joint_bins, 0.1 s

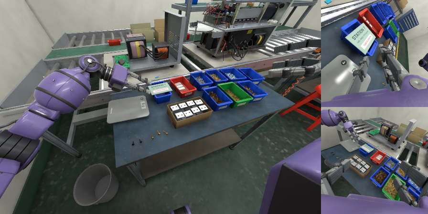R joints 9 56 81 117 -71 88 -24, 425 -473 306, 76 45 -47, 51 -86 -1, 128. L joints 93 41 -37 76 -73 73 6, 677 -100 124, -14 -82 -55, -49 -42 76, 36. Torso joints 248. Camera 226 -26 472, 64 -23 -74, -33 -94 0

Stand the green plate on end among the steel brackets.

128 128 128 128 128 128 128 255 126 127 131 119 133 128 130 71 128
